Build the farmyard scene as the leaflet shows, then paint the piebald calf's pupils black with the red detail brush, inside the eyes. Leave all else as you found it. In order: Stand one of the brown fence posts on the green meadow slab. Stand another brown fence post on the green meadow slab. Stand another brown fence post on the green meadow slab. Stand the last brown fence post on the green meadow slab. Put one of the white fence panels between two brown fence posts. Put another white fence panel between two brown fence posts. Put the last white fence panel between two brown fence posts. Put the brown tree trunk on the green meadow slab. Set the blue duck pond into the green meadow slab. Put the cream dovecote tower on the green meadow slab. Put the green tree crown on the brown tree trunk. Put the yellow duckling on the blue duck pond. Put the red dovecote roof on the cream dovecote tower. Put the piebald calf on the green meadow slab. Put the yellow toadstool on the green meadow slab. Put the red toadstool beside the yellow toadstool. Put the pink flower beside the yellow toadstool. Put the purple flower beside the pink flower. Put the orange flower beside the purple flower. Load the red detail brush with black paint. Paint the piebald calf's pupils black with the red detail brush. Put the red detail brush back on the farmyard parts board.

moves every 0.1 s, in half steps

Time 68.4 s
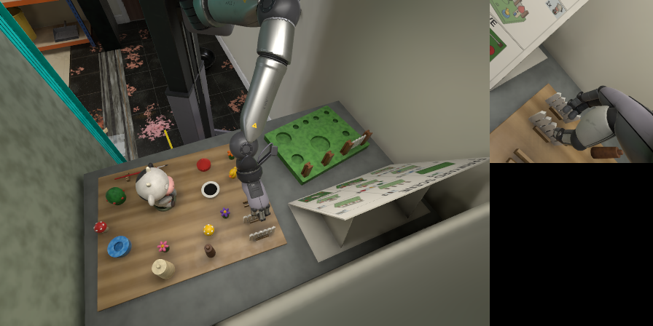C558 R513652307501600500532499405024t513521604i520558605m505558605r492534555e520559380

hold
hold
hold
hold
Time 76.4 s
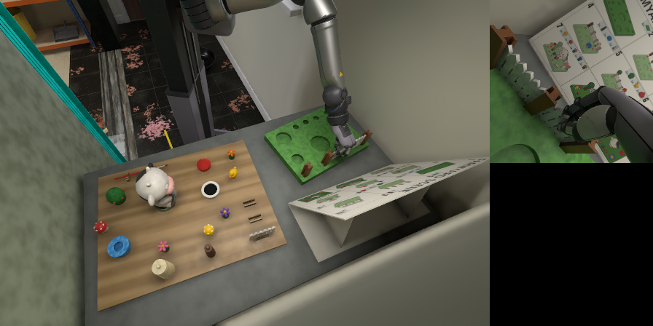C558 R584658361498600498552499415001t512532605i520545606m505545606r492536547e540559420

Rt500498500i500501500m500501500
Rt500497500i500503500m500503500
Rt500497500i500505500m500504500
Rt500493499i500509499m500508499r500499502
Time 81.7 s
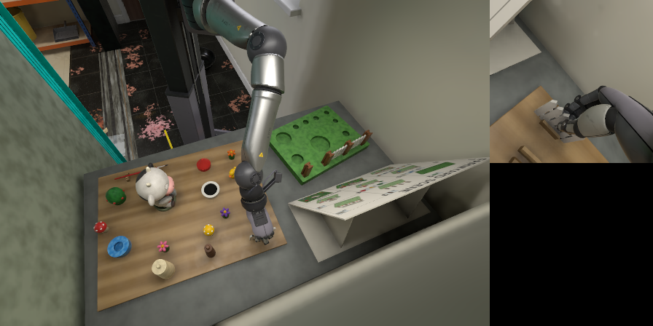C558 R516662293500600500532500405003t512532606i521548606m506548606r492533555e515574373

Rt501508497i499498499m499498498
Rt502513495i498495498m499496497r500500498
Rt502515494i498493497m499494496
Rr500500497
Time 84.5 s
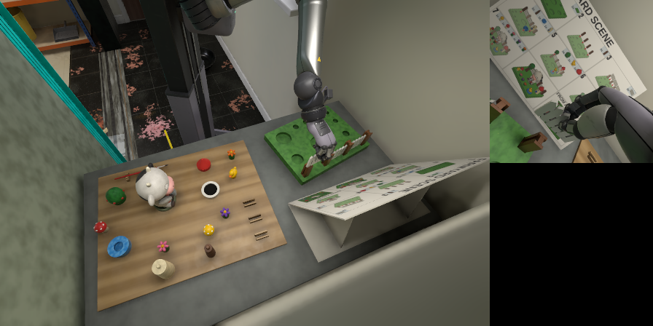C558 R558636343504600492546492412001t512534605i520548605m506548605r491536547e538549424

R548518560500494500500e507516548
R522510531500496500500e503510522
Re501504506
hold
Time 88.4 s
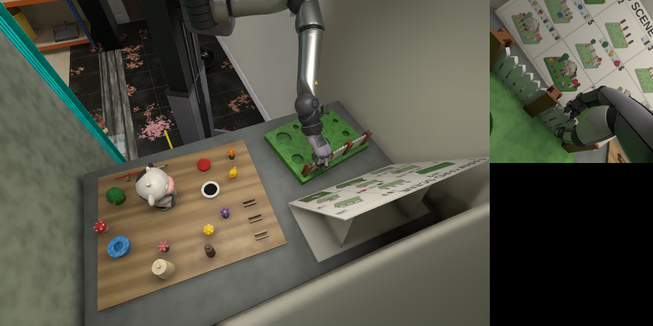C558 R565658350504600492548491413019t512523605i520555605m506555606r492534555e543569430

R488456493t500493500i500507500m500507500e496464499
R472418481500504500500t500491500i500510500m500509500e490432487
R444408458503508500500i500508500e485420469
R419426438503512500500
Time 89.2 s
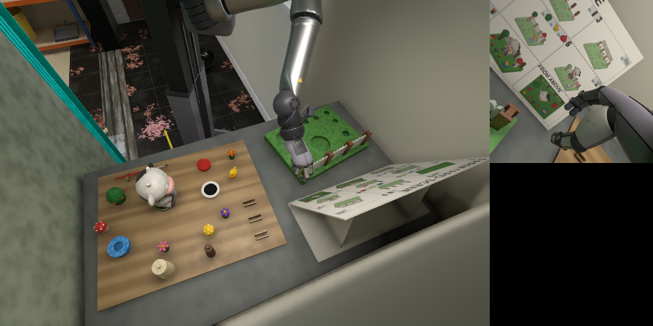C558 R540642331503600495538494408037t512515605i520564605m506564606r492534555e538556414

R390496413502516501500e474510408
R392498415503516500500e468510406
R390498413503514500500
R390498413502514501500
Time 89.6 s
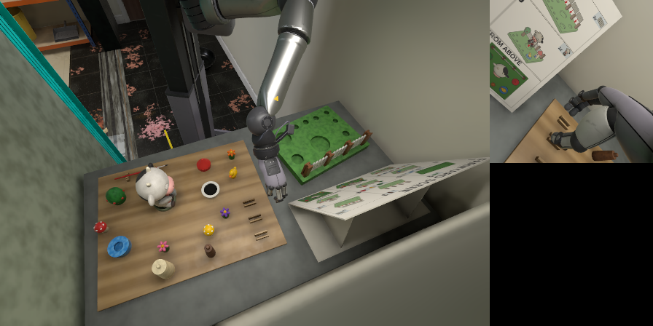C558 R524642317502600497530496405037t512515605i520564605m506564606r492534555e533557398

R390498413502514501500
R390498413502514501500
R391496412502514501500
R391496412502516501500e430528420
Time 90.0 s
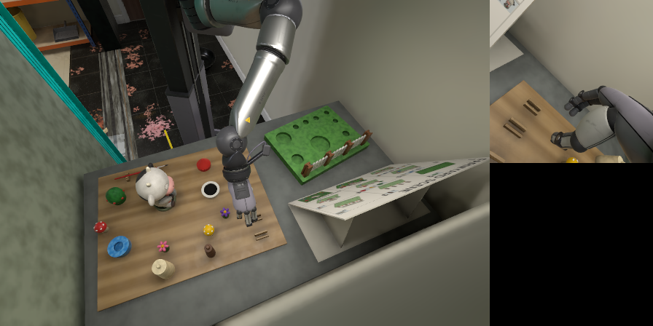C558 R502642300501600498521498402037t512515605i520564605m506564606r492534555e522559382

R393498413502516501500
R393500416502514501500
R401514422502512501500
R413524433500512503500
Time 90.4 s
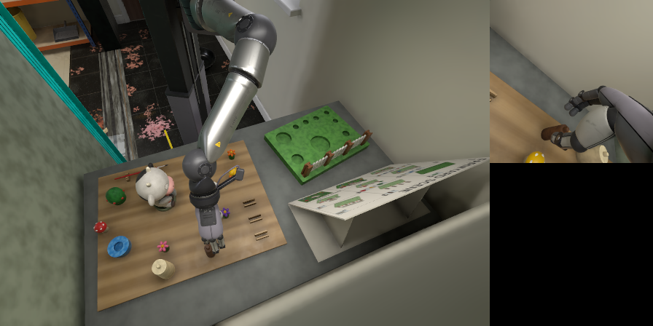C558 R484644285501600500513500401037t512515605i520564605m506564606r492534555e508566369

R442522457
hold
hold
hold
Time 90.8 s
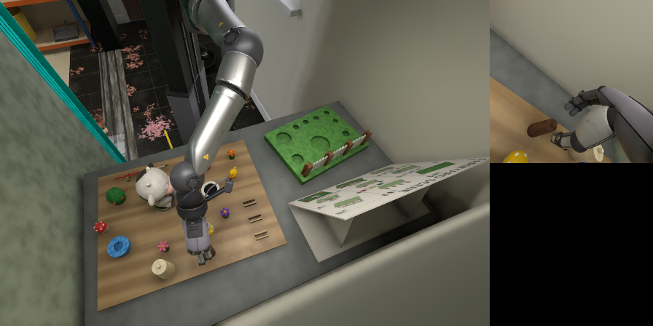C558 R478646281500600500511500401037t512515605i520564605m506564606r492534555e501570365

hold
hold
hold
hold
R503498502
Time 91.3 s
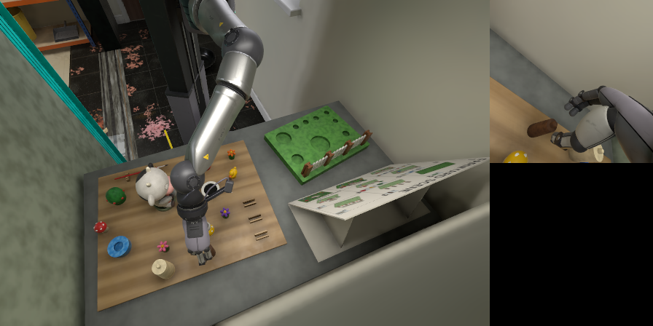C558 R479646281500600500511500401037t512515605i520564605m506564606r492534555e501570365

hold
hold
hold
R499530502
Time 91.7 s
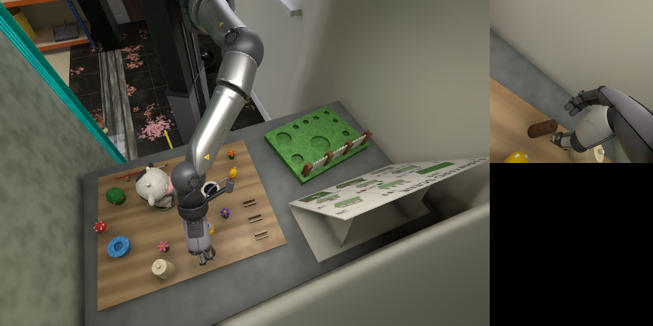C558 R479647281500600500511500401037t512515605i520564605m506564606r492534555e502570365

R499560502
R496564502501500498500
R497544500
R500520503
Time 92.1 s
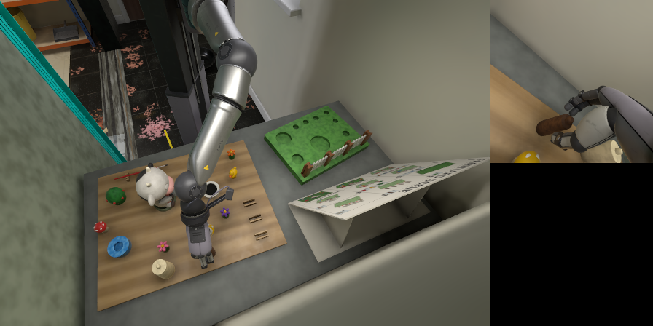C558 R479656281500600500511500401037t512515605i520564605m506564606r492534555e498576364

hold
R500500503
Rt501506500i500495500m499495500
Rt501507500m499494500
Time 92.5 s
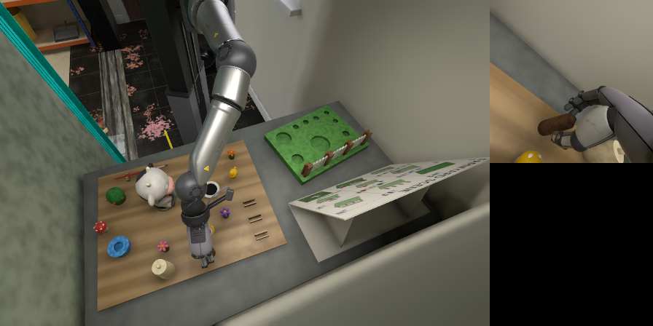C558 R479657281500600500511500401032t512517605i520562605m505562606r492534555e498576364

R500498503t500507500i500495500m500494500
Rt500506500i500494500m500494500
Rt500505500i500494500m500494500
Rt500505500i500494500m500494500
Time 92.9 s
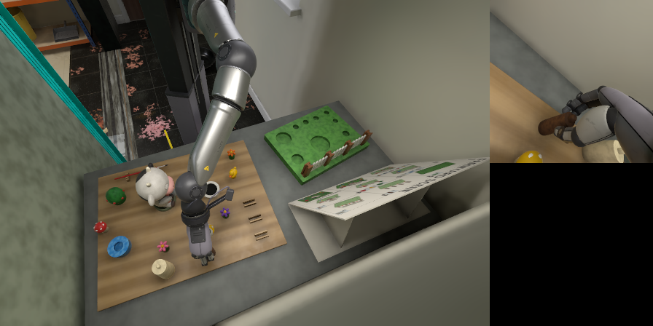C558 R479657281500600500511500401018t513524605i520555606m505554606r492534555e498576364

Rt500501500i500494500m500494500
Rt500504499i500498500m500498499
Rt501510497i499498499m500497498r500500499
Rt501516495i499496498m500496497r500500497
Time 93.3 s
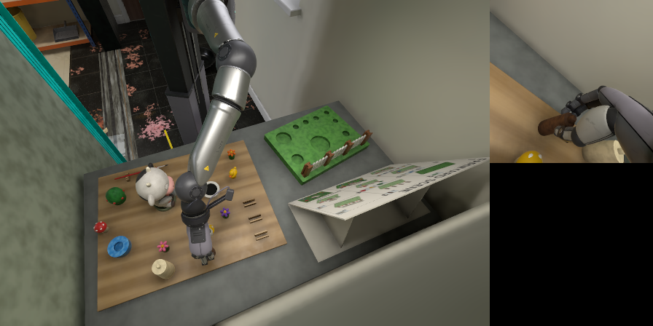C558 R479657281500600500511500401016t513525605i520554606m505553606r492534555e498576364

Rt501516495i499494498m500494497
R500490503t501514496i499493498m500493497r500500498
R500478503t501513496r500500498
R500454503r500500498
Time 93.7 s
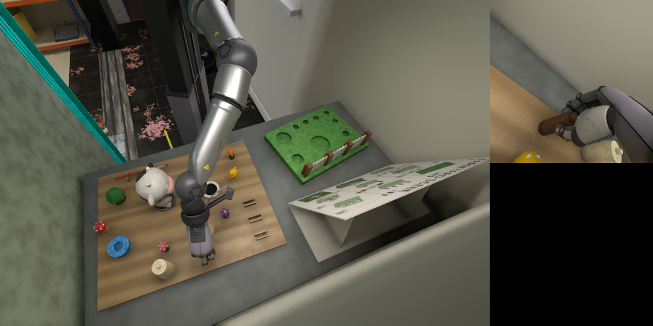C558 R479655281500600500511500401015t513526604i520554606m506554605r492534552e498575364

R500438503
R500448503r500500498
hold
R499490502
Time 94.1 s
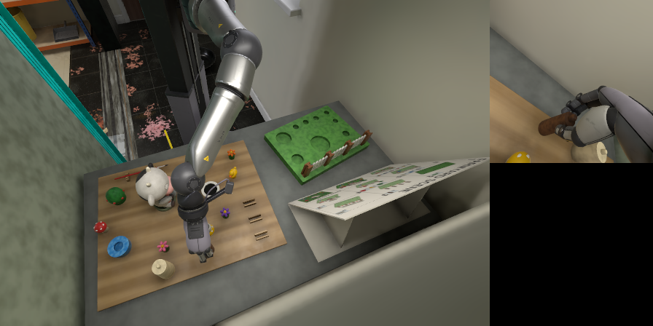C558 R479648281500600500511500401015t513526604i520554606m506554605r492534549e501571365

Rr500501498
hold
hold
R519476529500490500500
R538460556500480500500r500501499
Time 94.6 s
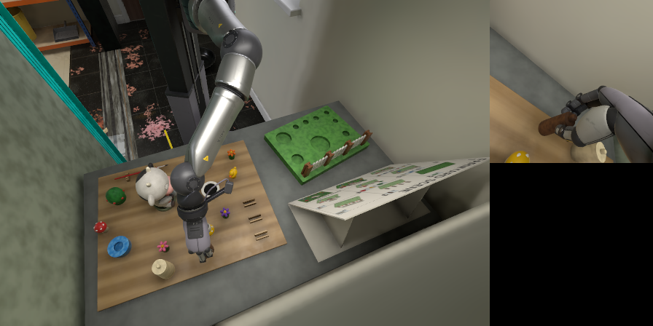C558 R479647282500600500512500401015t513526604i520554606m506554605r492535548e502570365

R561460585498470499500
R574474602498464499500
R583488609500462500500
R587494612500462500500
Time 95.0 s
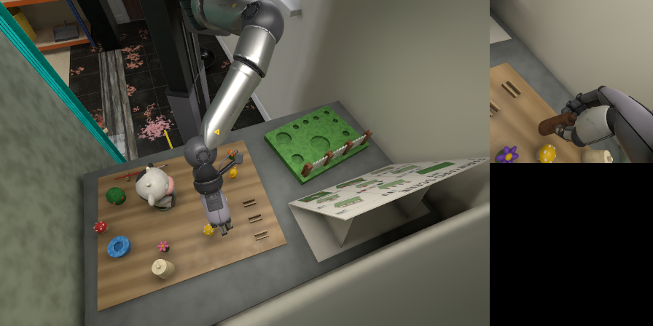C558 R491642297501600500531499405015t513526604i520554606m506554605r492536547e513560374

R589498611500464500500e564470568
R591498612501464498500e560476570
R591500612501464498500
R591500612501464498500
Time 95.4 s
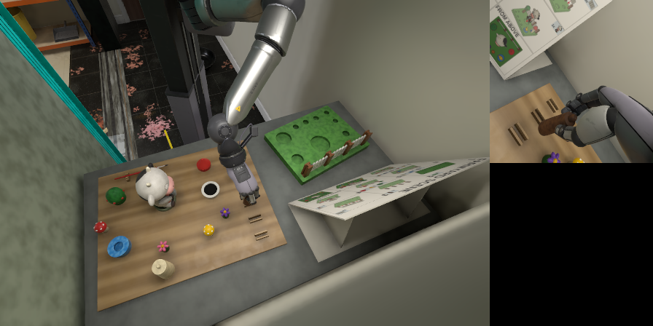C558 R505642314501600499548499413015t513526604i520554606m506554605r492536547e524555386

R592500611500466500500
R591498610500466500500
R595498608501464498500
R594498605503466500500e532488584
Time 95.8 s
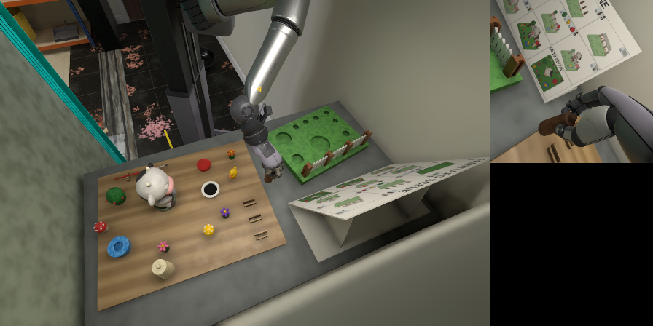C558 R523642335501600499568499426015t513526604i520554606m506554605r492536547e532551400

R601498599501470498500
R604498595500476500500
R608498590500480500500
R611498585500482500500
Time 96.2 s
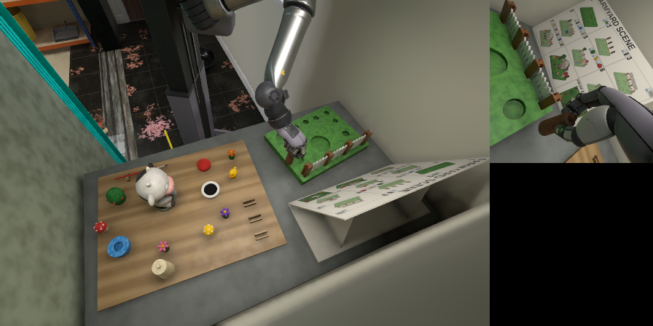C558 R542642351502600500579499438015t513526604i520554606m506554605r492536547e536549416

R614498582501482498500
R616498581501482498500e495480551
R615500580501482498500e487468528
R615498580500484497500e486470519
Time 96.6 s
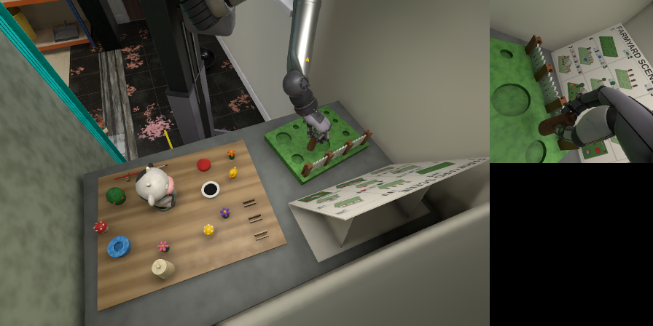C558 R562642365502600501585499447015t513526604i520554606m506554605r492536547e536546426

R615496580500484497500t502513496r500501500e487474508
R616496581498484499500e492486507
R618498580500484500500e499498504
R617504577500486500500e506512502
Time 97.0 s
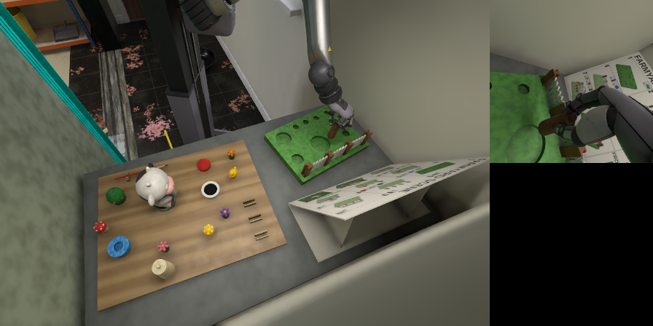C558 R583642379502600500590498455015t513526605i520554606m506554605r492537547e535543428

R610516569e514528495
R598526560500496497500e518538489
R563522539e516532489
R530512520e508518496
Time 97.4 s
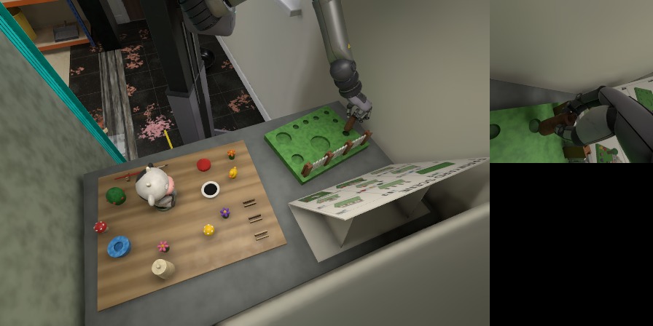C558 R600646389502600500591498459015t513526605i520554606m506553605r492537547e537547426

Re503506500
R500498503
hold
hold
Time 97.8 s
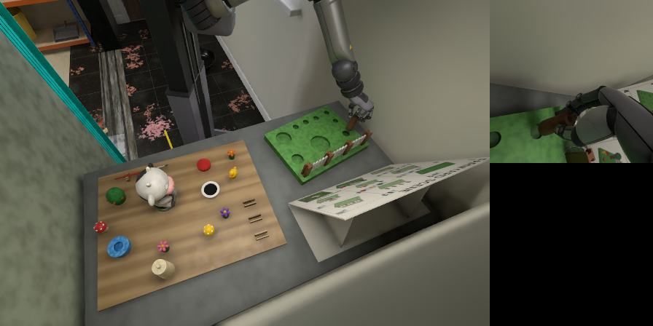C558 R602646390503600500591497459015t513526605i520554606m506553605r492537547e537548426

R497514500
R496528502
R498534503
R499528504500498500500
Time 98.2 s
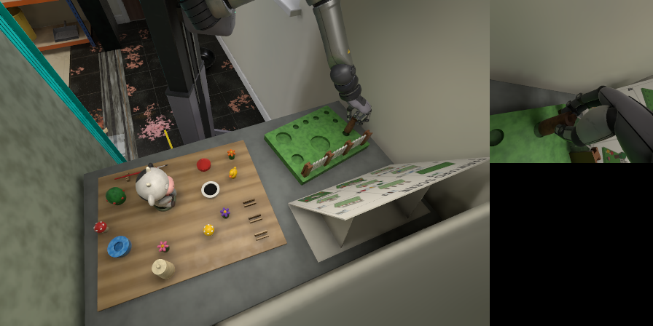C558 R601650390503600501591498459015t513526605i520554606m506553605r492537547e539552427

R499522502
R499518502
R497518500
R499516502
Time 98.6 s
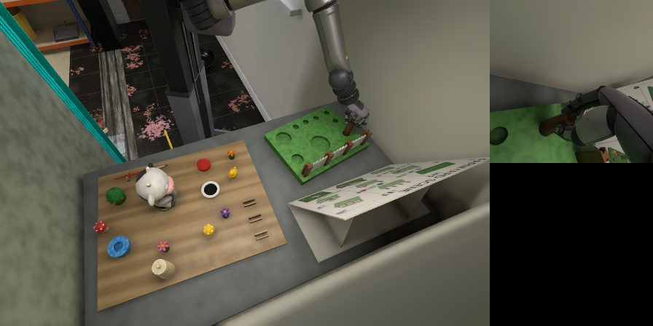C558 R601654390503600501591498460015t513526605i520554606m506553605r492537547e540555428

R499510502
hold
R499500502
hold
hold
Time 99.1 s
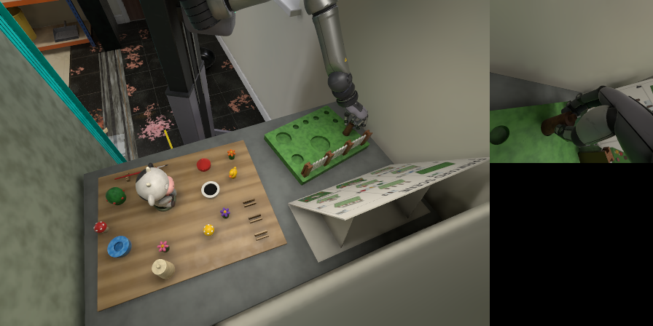C558 R601656390503600501591498460015t513525605i520554605m505553605r492537547e540557428

hold
Rt501509497i499495498m499495498
Rt500503499i500498499m500498499
Rt500499500i500501500m500501500
Rt500498500i500502500m501503500
Rt500497500i500504500m500504500
Rt500496500i500504500m500504500
Rt500492500i500508500m500507500r500498504
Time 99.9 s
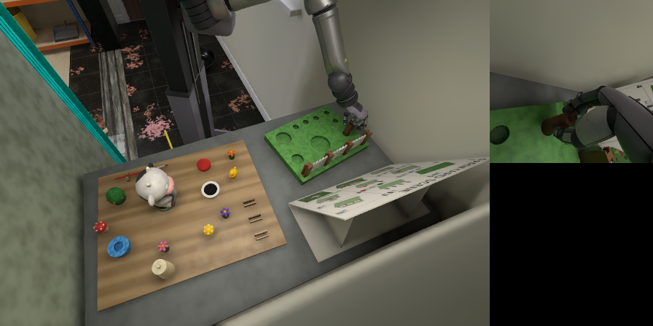C558 R601656390503600501591498460024t513522605i520558605m506558605r492537547e540557428

Rt500494500i500506500r500497505
Rr500498506
Rr500499505
hold
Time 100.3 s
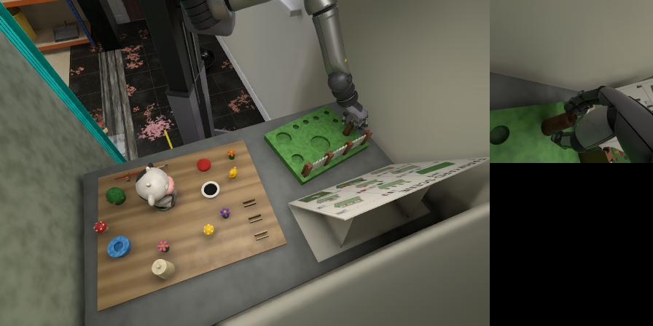C558 R601656390503600501591498460035t513516605i520564605m506563605r492534553e540557428

hold
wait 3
R496498502
hold
hold
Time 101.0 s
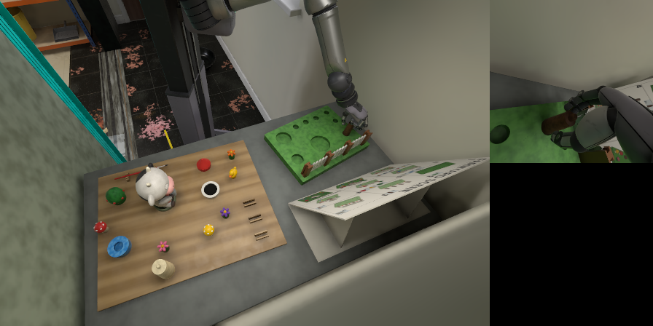C558 R601656390503600501591498460035t513516605i520564605m506563605r492534555e540557428

hold
hold
Re497492488
Re494486471
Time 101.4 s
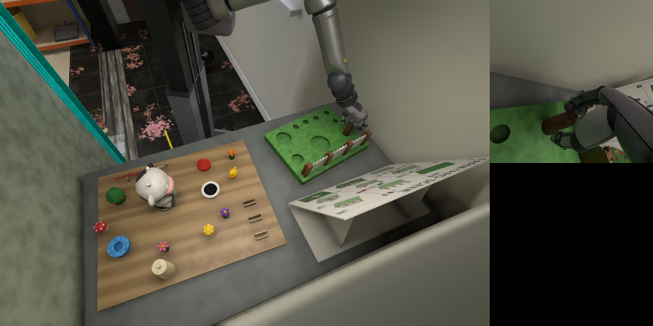C558 R601656390503600501591498460035t513516605i520564605m506563605r492534555e540557428

Re493484462
R497498500e493486460
Re493488462
Re492488467
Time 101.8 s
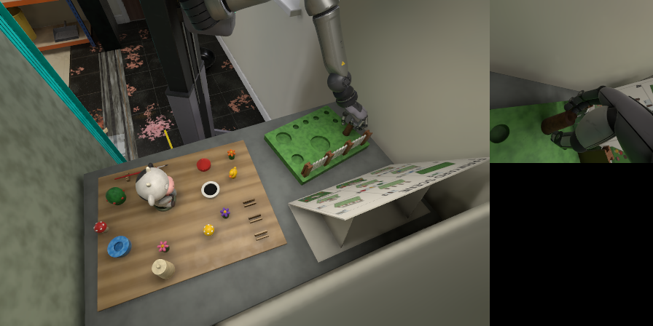C558 R601656389503600501591498460035t513516605i520564605m506563605r492534555e539554421

Re494492471
hold
hold
hold
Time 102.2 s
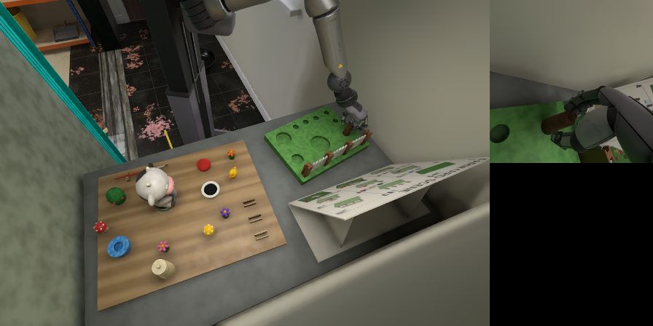C558 R601656389503600501591498460035t513516605i520564605m506563605r492534555e538553418

hold
hold
R499472502
R499444502
R499424502
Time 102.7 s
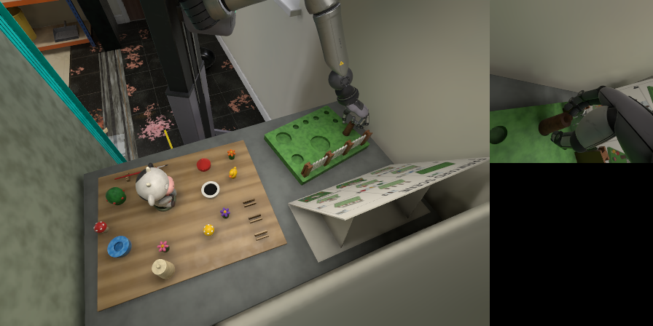C558 R601652389503600501591498460035t513516605i520564605m506563605r492534555e537550417

R498424503
R498446503
hold
hold
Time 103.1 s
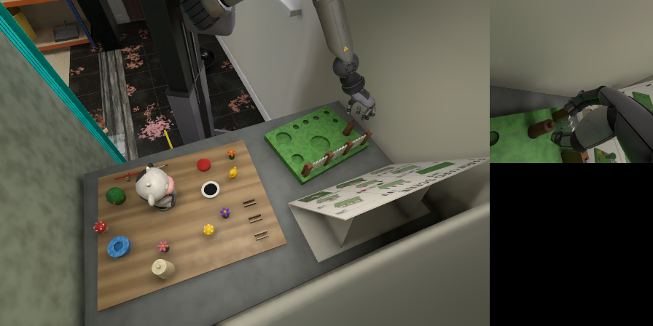C558 R601642390503600501591498460035t513516605i520564605m506563605r492534555e534543417

hold
hold
B496498500
B486491498
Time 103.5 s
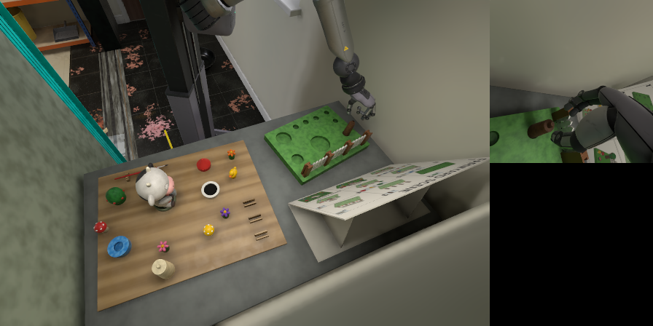C558 R601642390503600501591498460035t513516605i520564605m506563605r492534555e533543416

B473484496
Ri499499500 B466480494
B467481494
B476486496
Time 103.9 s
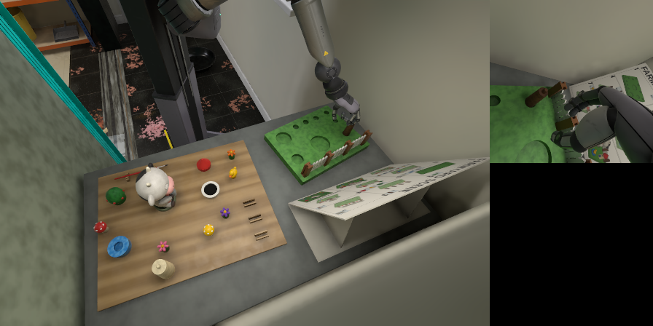C558 R584642382503600501591497458035t513516605i520563605m506563605r492534555e518542410

B490494499
hold
hold
hold
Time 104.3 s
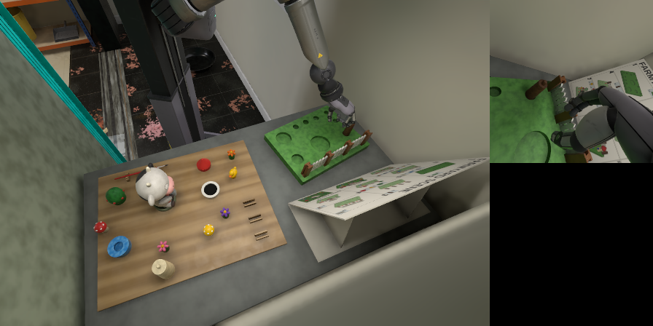C558 R583643381503600500591498458035t513516605i519563605m506563605r492534555e515543409

hold
hold
hold
hold
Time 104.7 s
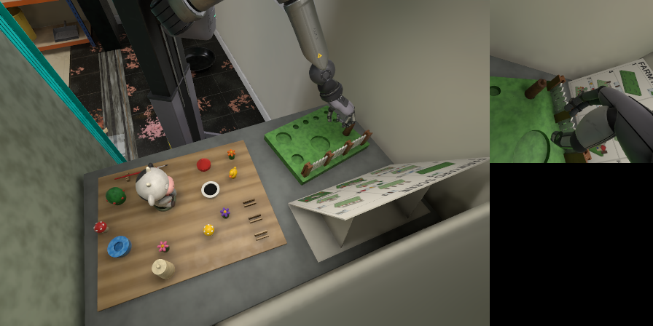C558 R582642381503600501591498458035t513516605i519563605m506563605r492534555e515543409

R489494482500506500500t500495500i500505500m500505500
R474488461500512500500t500487500i500514500m500513500
R465484447500516500500t500482500i500518500m500518500
R460484440500518500500
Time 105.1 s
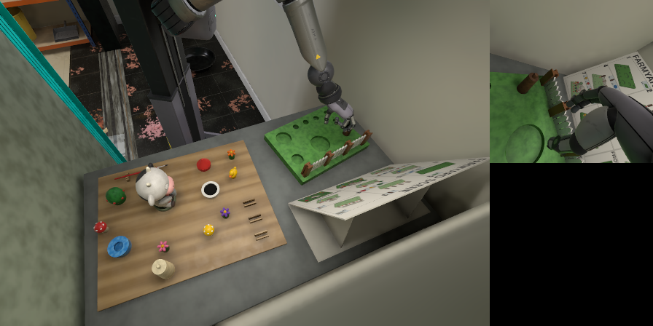C558 R579641375503600501588498453059t513504605i520576606m506575606r492534555e514541407

R450482423500522500500
R439480405500528500500
R426482395499532502500
R418486392499534502500
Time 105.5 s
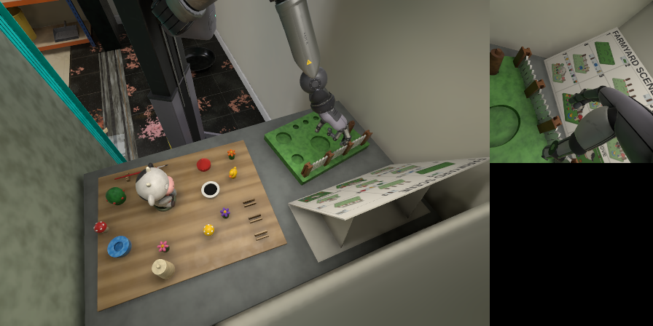C558 R569638360503600500580498440073t513497605i520582605m506582605r492534555e510538401

R413492393500532503500
R411496394500532500500
R410498396500534500500
R410498396500534500500
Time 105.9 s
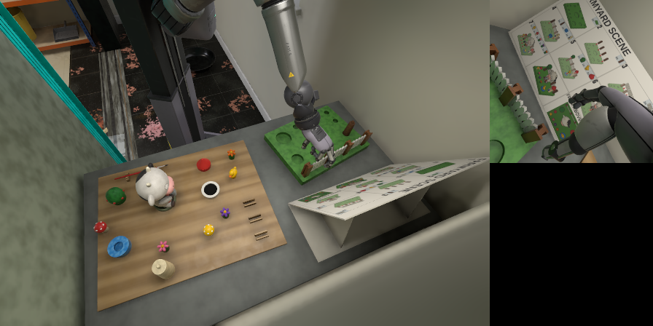C558 R556638343502600500568499427073t513497605i520582605m506582605r492534555e504536392

R410498396499534502500
R410498396499532502500
R410498396499532502500
R410498396500534500500
